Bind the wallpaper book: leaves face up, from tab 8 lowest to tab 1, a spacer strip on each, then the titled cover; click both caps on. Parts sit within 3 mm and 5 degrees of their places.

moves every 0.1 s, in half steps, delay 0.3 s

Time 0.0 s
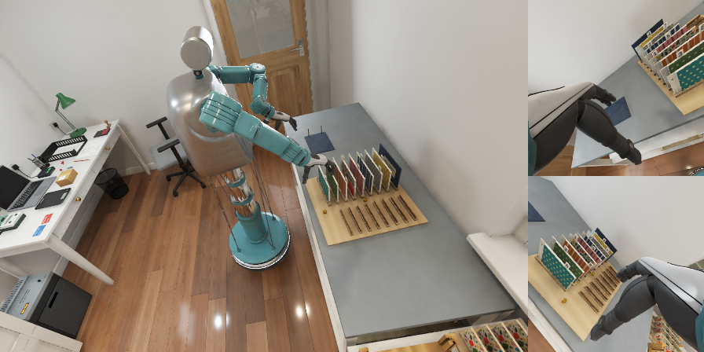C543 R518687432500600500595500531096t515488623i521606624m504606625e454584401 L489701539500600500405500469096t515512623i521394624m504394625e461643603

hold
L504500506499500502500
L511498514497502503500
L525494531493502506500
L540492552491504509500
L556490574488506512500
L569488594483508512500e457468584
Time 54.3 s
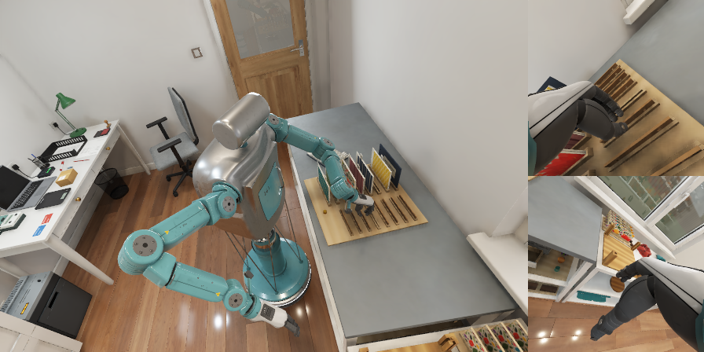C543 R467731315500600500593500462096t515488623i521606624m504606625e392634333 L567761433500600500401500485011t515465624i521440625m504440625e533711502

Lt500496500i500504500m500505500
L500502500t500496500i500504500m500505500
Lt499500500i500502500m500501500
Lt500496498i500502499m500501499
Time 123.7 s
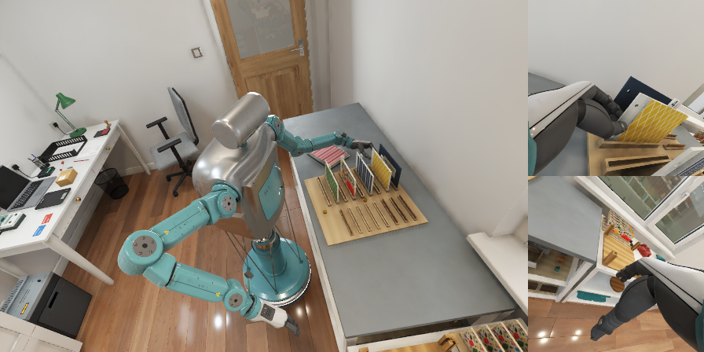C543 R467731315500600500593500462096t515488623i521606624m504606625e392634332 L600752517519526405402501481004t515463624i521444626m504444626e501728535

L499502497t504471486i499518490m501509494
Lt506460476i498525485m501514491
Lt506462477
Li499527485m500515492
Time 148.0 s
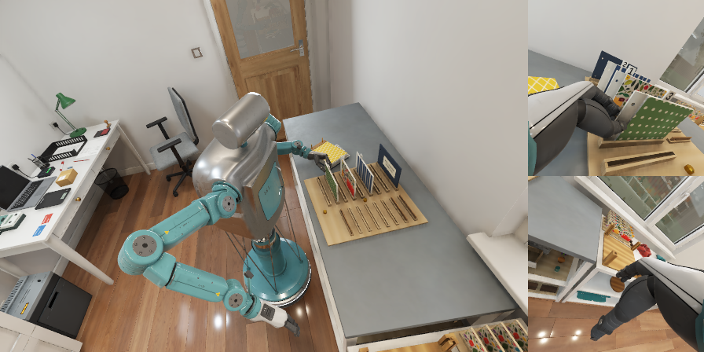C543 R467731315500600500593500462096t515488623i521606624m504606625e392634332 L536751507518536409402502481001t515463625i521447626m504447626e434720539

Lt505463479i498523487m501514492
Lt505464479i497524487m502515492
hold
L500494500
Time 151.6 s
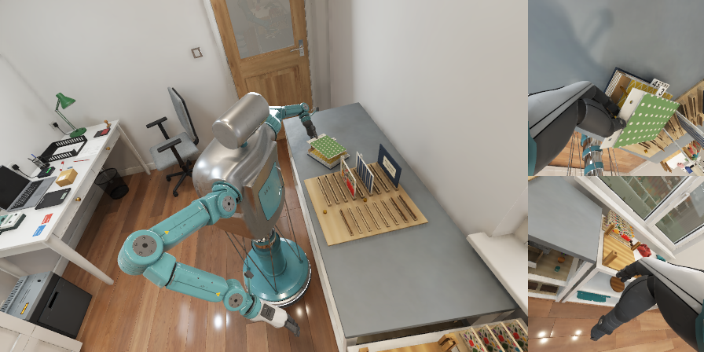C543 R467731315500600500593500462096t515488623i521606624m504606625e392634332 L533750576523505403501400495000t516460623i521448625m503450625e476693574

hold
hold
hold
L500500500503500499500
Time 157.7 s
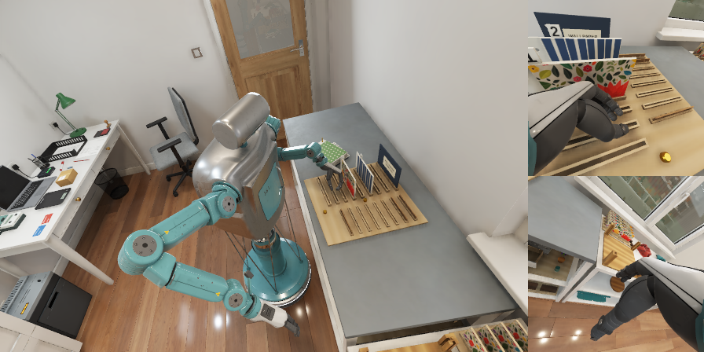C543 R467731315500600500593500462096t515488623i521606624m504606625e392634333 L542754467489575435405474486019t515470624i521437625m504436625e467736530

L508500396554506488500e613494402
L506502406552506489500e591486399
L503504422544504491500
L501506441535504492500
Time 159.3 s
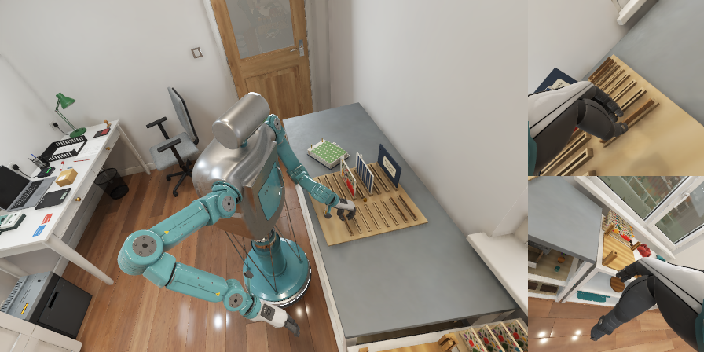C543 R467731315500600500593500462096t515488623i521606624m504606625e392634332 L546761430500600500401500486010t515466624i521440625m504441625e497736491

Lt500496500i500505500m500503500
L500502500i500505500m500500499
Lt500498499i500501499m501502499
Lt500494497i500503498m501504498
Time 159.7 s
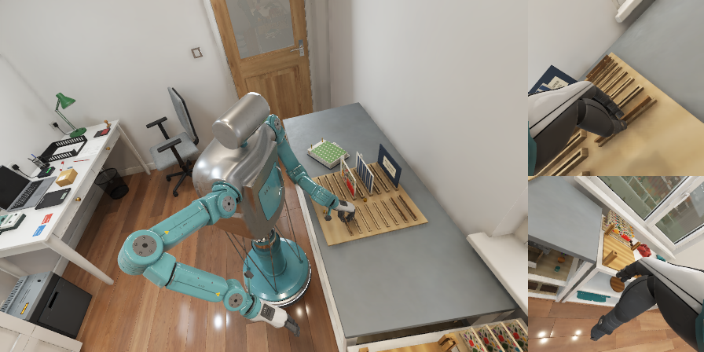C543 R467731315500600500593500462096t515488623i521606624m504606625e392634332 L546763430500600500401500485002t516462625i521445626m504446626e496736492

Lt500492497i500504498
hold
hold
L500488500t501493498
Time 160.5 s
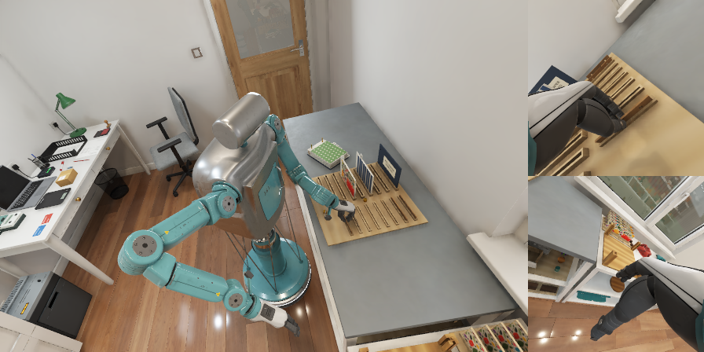C543 R467731315500600500593500462096t515488623i521606624m504606625e392634332 L546761430500600500401500486000t516461624i521446625m504446626e496736492

L497474530469496510500e487510542
L497480540458494516500e481512564
L498482547450494517500e480508586
L496482556448494518500e466506592
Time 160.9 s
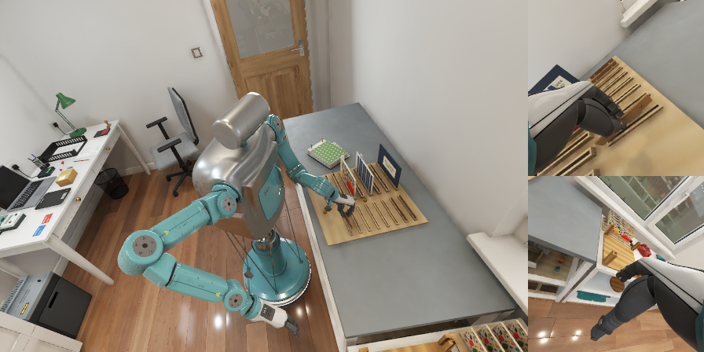C543 R467731315500600500593500462096t515488623i521606624m504606625e392634332 L545754433495599485401493485000t516461624i521446626m504446625e495737496

L495482559447494520500e449504587
L492484565447492520500e436500581
L491486571449490520500
L490486579451488521500
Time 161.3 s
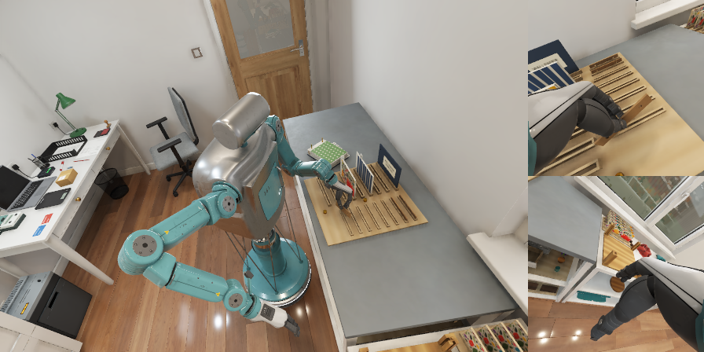C543 R467731315500600500593500462096t515488623i521606624m504606625e392634333 L544750443484585450404474486000t516461624i521446626m504446625e488739514

L487486586452488522500
L483488598456486524500
L481488608460484524500
L479486618464480525500
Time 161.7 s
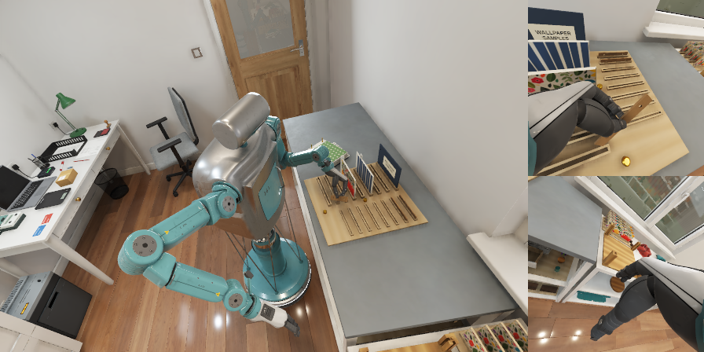C543 R467731315500600500593500462096t515488623i521606624m504606625e392634333 L542746458479559422411456492000t516461624i521446626m504446625e473736530

L476484623469478525500e427466535
L474486629473478525500e433466526
L474486629478478525500i499505498e443466524
L474486629483476523500
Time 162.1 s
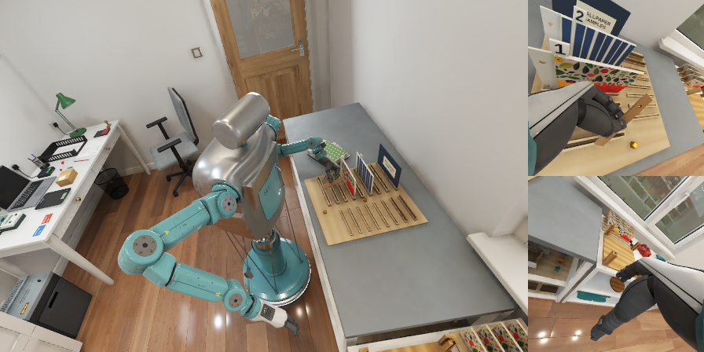C543 R467731315500600500593500462096t515488623i521606624m504606625e392634333 L538742482483532407421439493000t516461624i521446626m504446625e456729541

L472486628486476525500
L470488627488476525500
L472486628490474526500
L472486628492474527500
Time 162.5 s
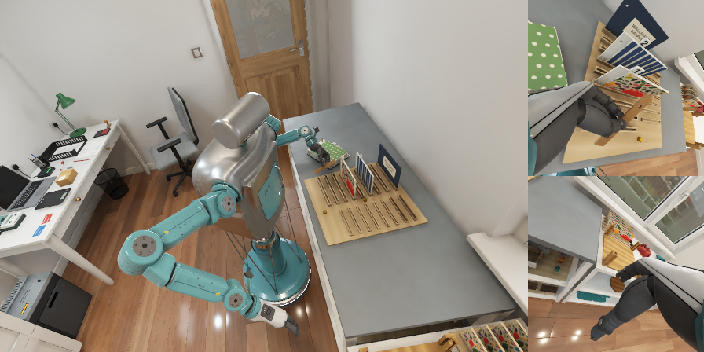C543 R467731315500600500593500462096t515488623i521606624m504606625e392634332 L532738509496518402434426489000t516461624i521446625m504447625e445722546

L474488627492474527500e495476524
L478492629493470530500e503476526
L483496627493468534500
L489508618491466538500
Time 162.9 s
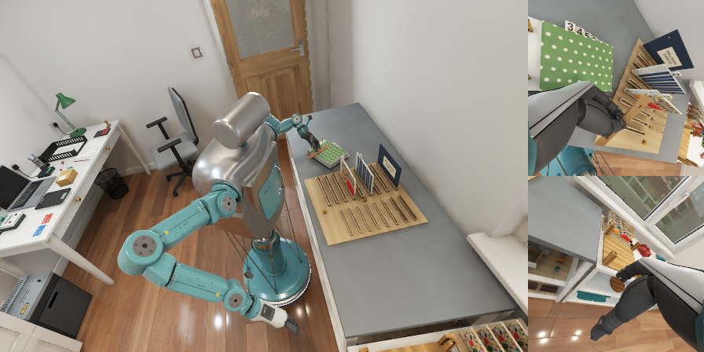C543 R467731315500600500593500462096t515488623i521606624m504606625e392634332 L527735536513512402451414483000t516461624i521446625m504447625e441714552

L499518607491464538500
L510530588492464536500
L516536569491466533500
L518540552493472530500
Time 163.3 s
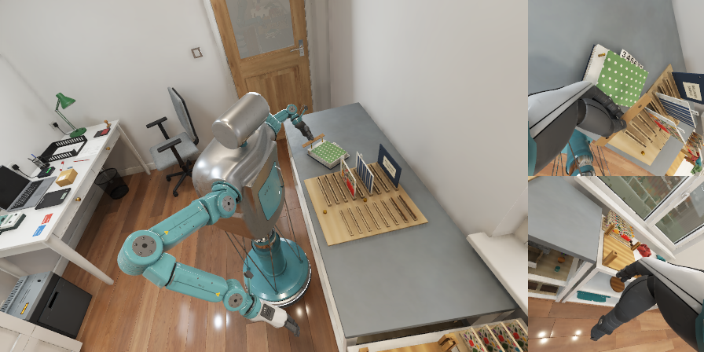C543 R467731315500600500593500462096t515488623i521606624m504606625e392634332 L526735562534512407479404480000t516461624i521446625m504447625e444707559

L516538541495476524500
L513536528496480518500
L510532520496486514500
L507526510498492508500
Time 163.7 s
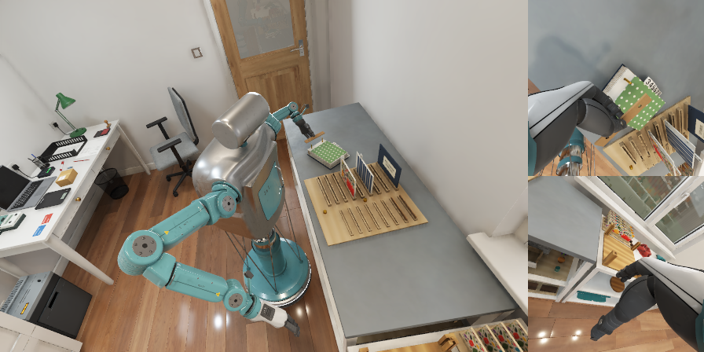C543 R467731315500600500593500462096t515488623i521606624m504606625e392634332 L530743575550516415503401484000t516461624i521446625m504447625e450705564

L505518504500496504500
L501510503
hold
L500502500
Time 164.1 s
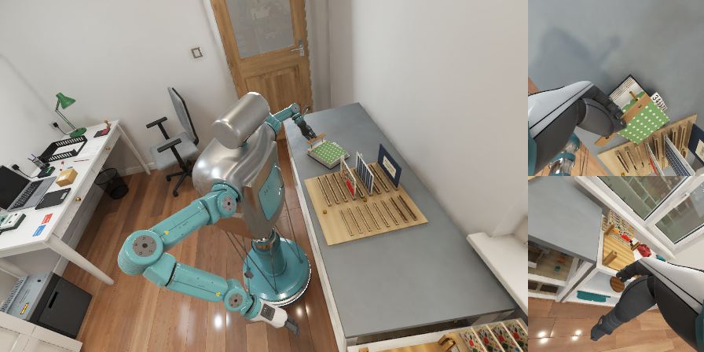C543 R467731315500600500593500462096t515488623i521606624m504606625e392634332 L531748578555517418511402486000t516461624i521446625m504447625e453705565

hold
hold
Lm500502499
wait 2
L500500500501500498500
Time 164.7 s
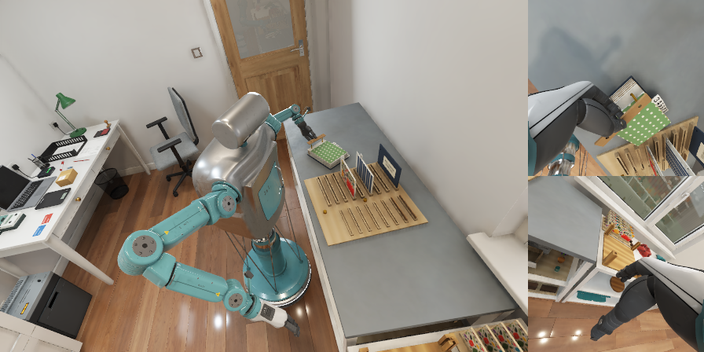C543 R467731315500600500593500462096t515488623i521606624m504606625e392634332 L531749578555518418511402486000t516461624i521446625m504447625e454705565

L501502498504500495500
L501504498506502492500
L501506498507504490500
L503506499506502492500
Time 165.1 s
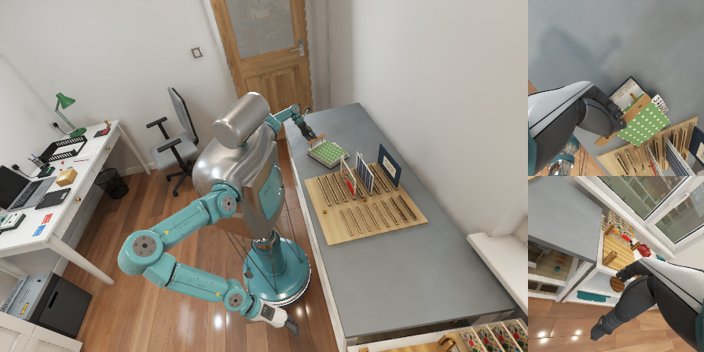C543 R467731315500600500593500462096t515488623i521606624m504606625e392634332 L531749578555518419509402485000t516461624i521446625m504446625e453706564

L500510500
L500512500
L500512500
L500510500
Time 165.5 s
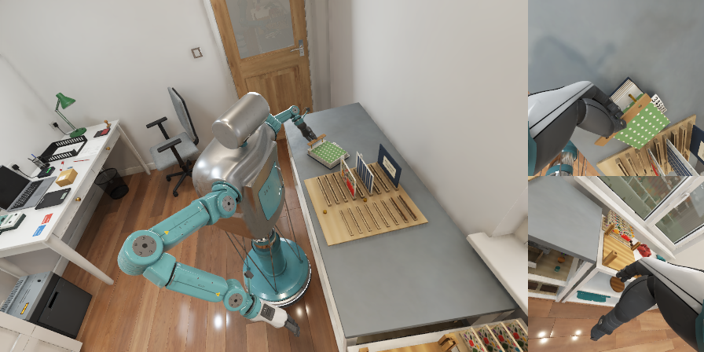C543 R467731315500600500593500462096t515488623i521606624m504606625e392634332 L532751577555518419504402481000t516461624i521446625m504446625e452707563

L500510500
L500510500
hold
hold
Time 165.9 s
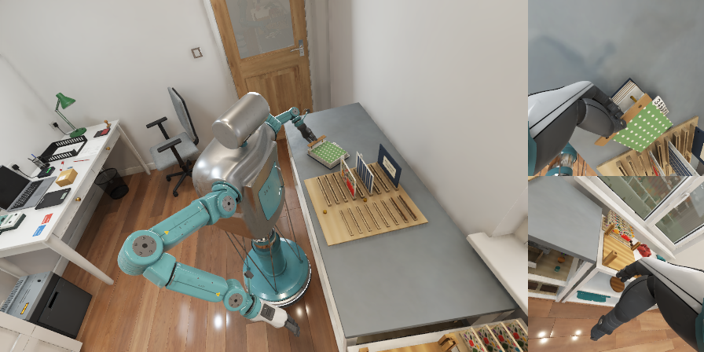C543 R467731315500600500593500462096t515488623i521606624m504606625e392634332 L532753577555518419504402481000t516461624i521446625m504446625e453708562

hold
L500502500t500496499i500504499m500501500
L500504500504500502500t500499500i500501500
L500502500512500508500t500501500i500499500m500499500
L501500498522500515500t500501500i500498500m500499500
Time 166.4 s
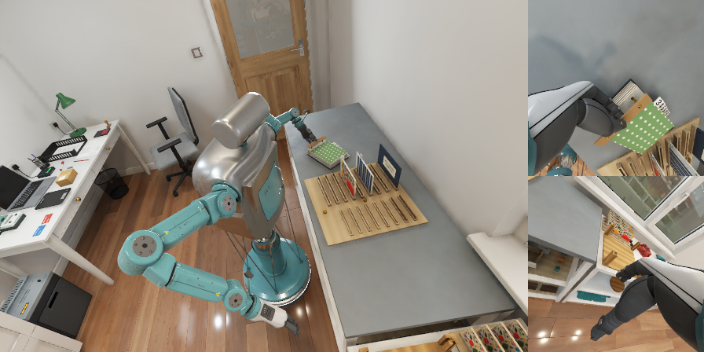C543 R467731315500600500593500462096t515488623i521606624m504606625e392634332 L532754577555518419504402481000t516461624i521446625m504446625e453708562

L501500498527500519500t500502500i500498500m500497500
L501500498525500518500t500503500i500497500m500497500
L497498505516500509500t500504500i500496500m500496500
L491496514t500503500m500496500
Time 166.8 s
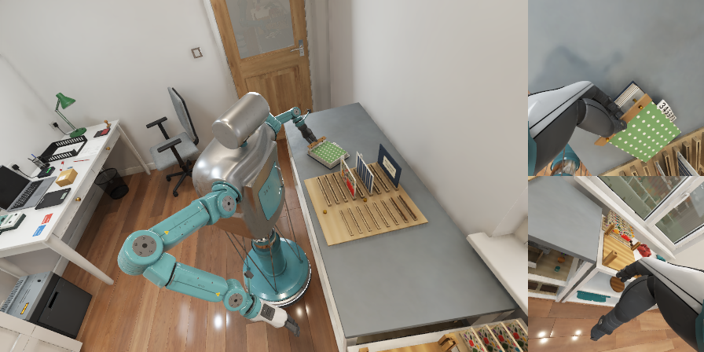C543 R467731315500600500593500462096t515488623i521606624m504606625e392634332 L532755577553534422513406468004t516463624i521444626m504445626e450705564

L485496522500500500500
L480492528
L479482530
L479474530
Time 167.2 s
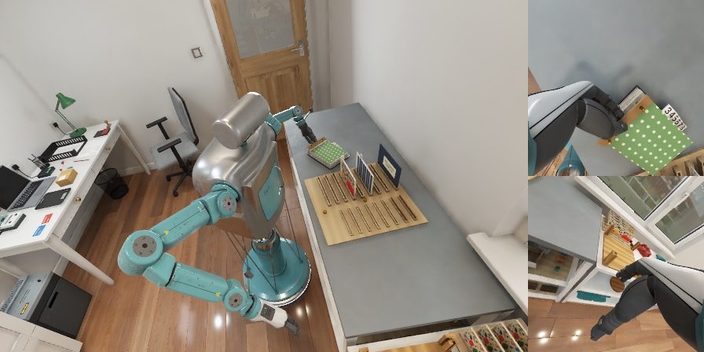C543 R467731315500600500593500462096t515488623i521606624m504606625e392634332 L530755580551541425517409462011t516466624i521440626m504440626e450703565

L487482518
hold
hold
hold
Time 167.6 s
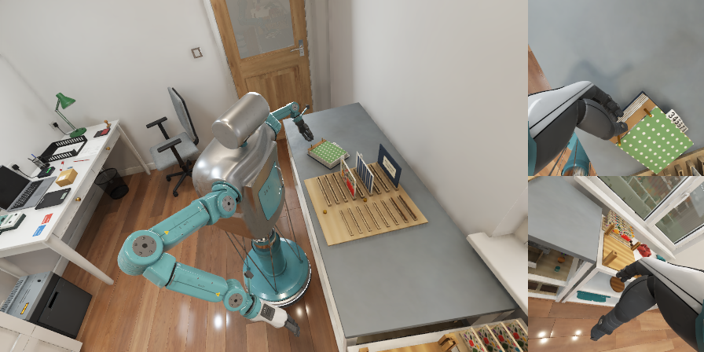C543 R467731315500600500593500462096t515488623i521606624m504606625e392634332 L526751586551541425517409462012t516466624i521440626m504440626e449700566

hold
L506496496503502499500t499503500i500497500m500497500
L513490491507504494500
L524480480513510491500
L537474468517514486500
L551468455525520479500t500501500
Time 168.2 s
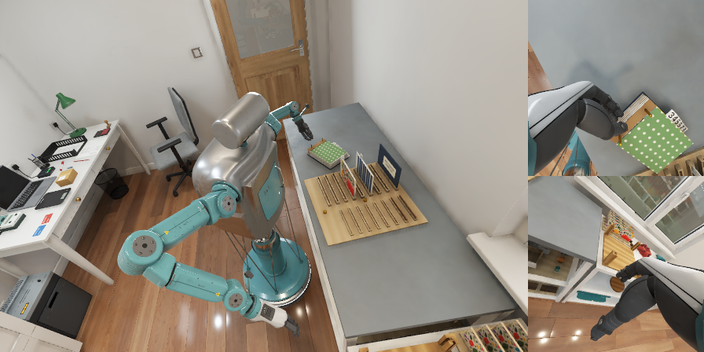C543 R467731315500600500593500462096t515488623i521606624m504606625e392634332 L527750585551542425516410460014t515468624i521439626m504438626e449700566

L564466443530524474500
L570470433532528469500
L572478425533528467500
L573490419532530464500
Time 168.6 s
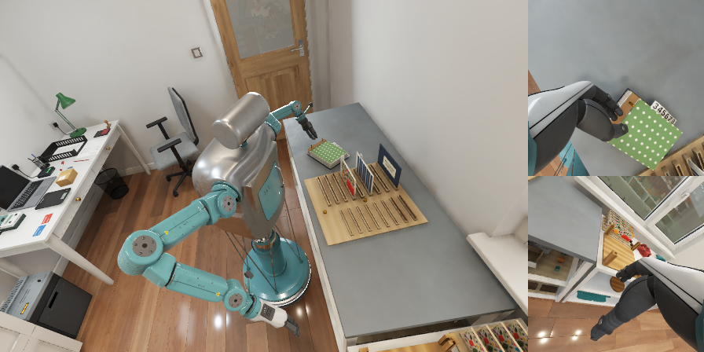C543 R467731315500600500593500462096t515488623i521606624m504606625e392634332 L536745578547548426499416446018t515469624i521437626m504437626e448702565

L569500417529532461500e513528486
L564508419526532459500
L558512421521532459500
L553514423517534457500
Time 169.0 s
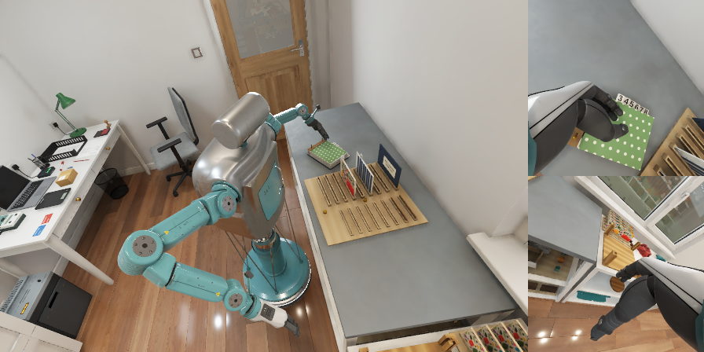C543 R467731315500600500593500462096t515488623i521606624m504606625e392634332 L551741562544554428467435431018t515470624i521437626m504437626e450707562

L550514426515536458500
L543514436509536462500
L536514446505534465500
L532514455501532470500
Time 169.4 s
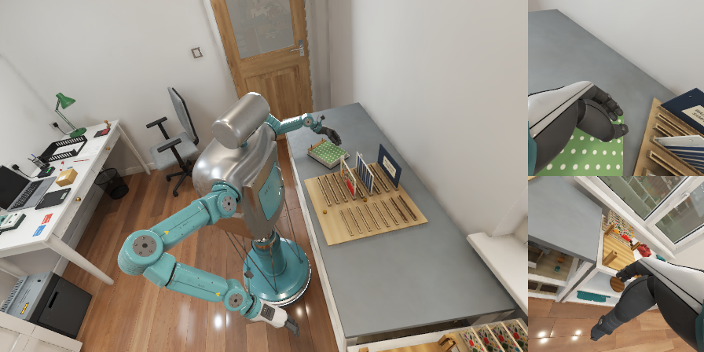C543 R467731315500600500593500462096t515488623i521606624m504606625e392634332 L563743545542552426434461436018t515470624i521437626m504437626e454715558

L527512460497530472500
L527510462497530474500
L527512462497530474500
L527512460496530476500
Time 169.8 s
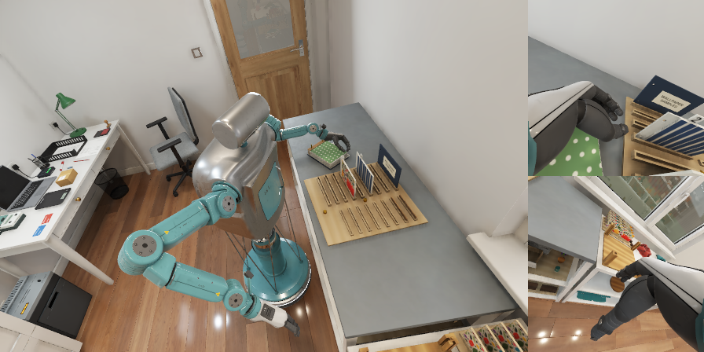C543 R467731315500600500593500462096t515488623i521606624m504606625e392634332 L570746533534545418413481454018t515470624i521437626m504437626e461719555

L523510460497528479500
L518508466498518486500
L509508476499510493500
L504506486
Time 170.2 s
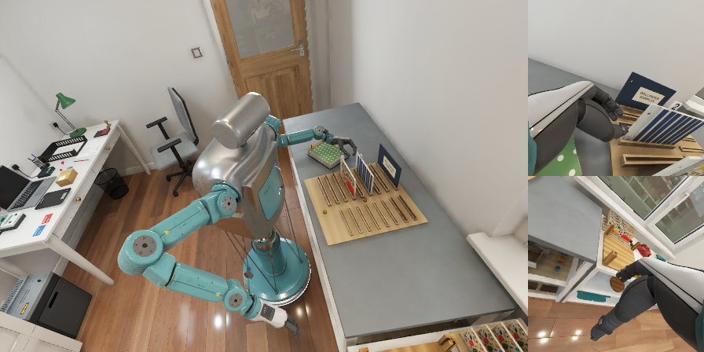C543 R467731315500600500593500462096t515488623i521606624m504606625e392634332 L575748525523537410403497474018t515470624i521437626m504437626e472726548

L502502496
hold
hold
L501504487t500495500i500506500m500506500
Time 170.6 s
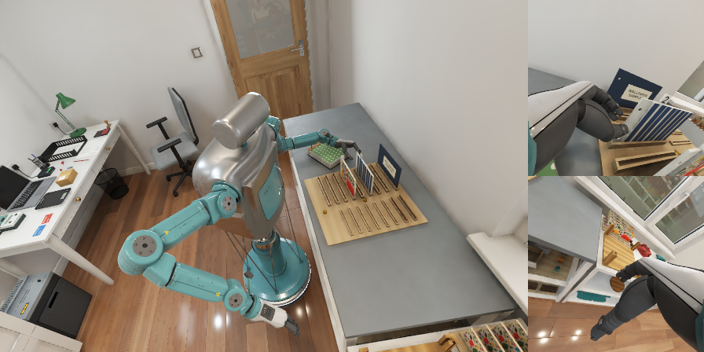C543 R467731315500600500593500462096t515488623i521606624m504606625e392634332 L577749520518536408402502481018t515470624i521437626m504437626e475727546

L505510476501500498500
L506512468t500495500i500507499m500506499
L507512470t500495500i500507499m500506499
L505508480t500496500i500506500m500506500
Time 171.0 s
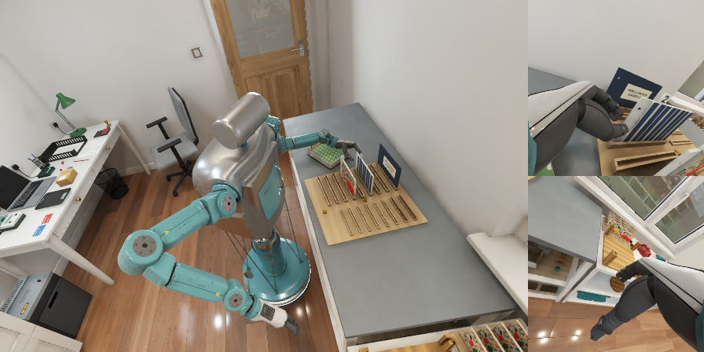C543 R467731315500600500593500462096t515488623i521606624m504606625e392634332 L578750518518536408402502481011t515467624i521441626m504441626e475728545

L501506489t500496500m500505500
L500502496t500495500i500504500m500504500
Lt502486495i499509496m500504497
Lt504471486i498519490m501509494
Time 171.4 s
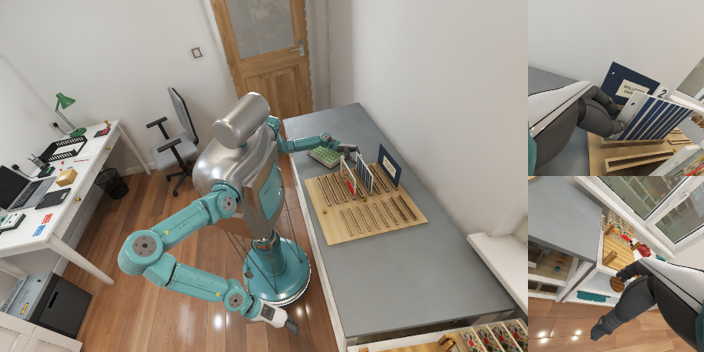C543 R467731315500600500593500462096t515488623i521606624m504606625e392634332 L579752513519536409402502481001t515463625i521447626m504447626e475729543

Lt506461476i498526484m501513491
Lt505463478
Lt505462478i497526485m500514493
Lt505463478
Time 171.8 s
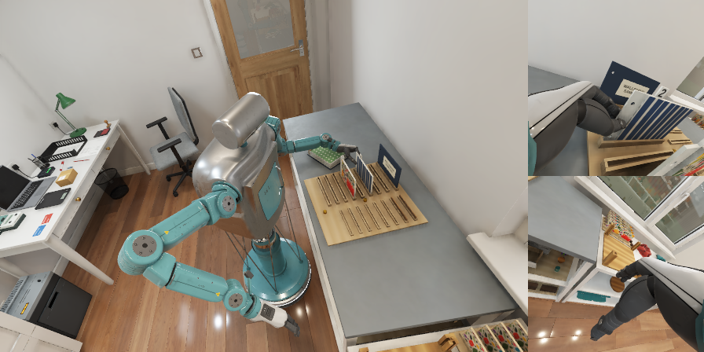C543 R467731315500600500593500462096t515488623i521606624m504606625e392634332 L579752513519536409402502481000t515459624i521449625m505448624e475730543

hold
hold
L500488500
L500472500
L502444501
